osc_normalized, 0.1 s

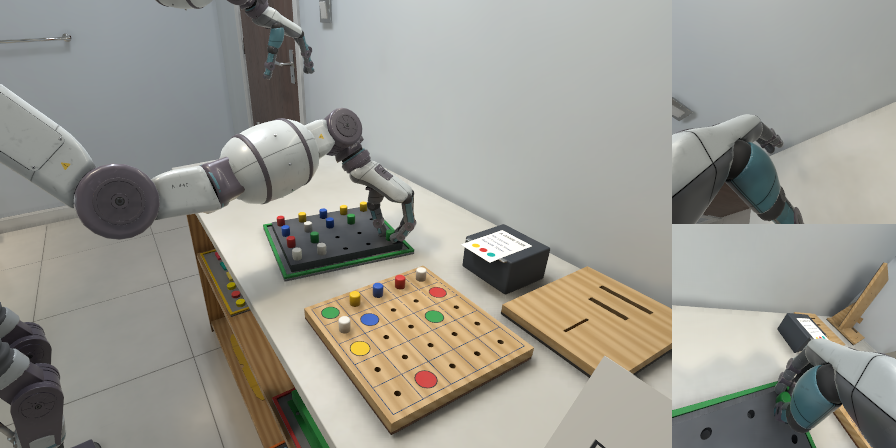R 796 -494 45, 0 1 -100, 40 -92 0, 11, tips 22 42 153, 33 74 154, 9 74 154. L 879 -3 340, 0 0 -100, -100 0 0, 119, tips 22 14 152, 30 -130 154, 6 -130 154. Camera 174 -1078 512, 55 69 -47, 77 -64 -3

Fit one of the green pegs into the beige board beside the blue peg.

[0.000, 0.000, 0.016, 0.000, 0.000, 0.000, 1.00, 0.000, 0.000, 0.000, 0.000, 0.000, 0.000, 0.000, 0.000, 0.000, 0.000, 0.000, 0.000, 0.000, 0.000, 0.000, -1.00, 0.000, 0.000, 0.000, 0.000, 0.000, 0.000, 0.000, 0.000, 0.000]
